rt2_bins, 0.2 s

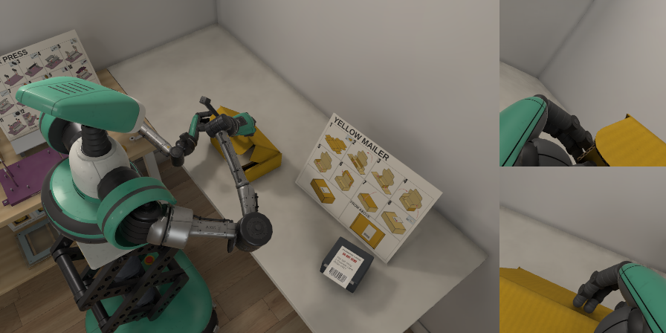R 508 -8 984, 11 34 -94, 99 -4 10, 37, tips 15 21 124, 24 73 125, 7 74 125, -10 40 66, -21 39 59. L 520 136 919, 97 -23 -12, -25 -93 -27, 0, tips 14 -36 124, 23 -53 125, 6 -50 125, -10 -43 56, -22 -42 50. Base. Camera -55 -827 2061, 37 49 -79, 80 -60 -1

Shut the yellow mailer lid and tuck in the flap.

0 128 128 128 128 128 128 162 127 128 128 128 128 128 127 127 128 128 128 128 128 128 128 128 128 128 128 128 128 252 128 133 129 129 124 130 128 126 128 128 128 128 128 128 128 128 128 128
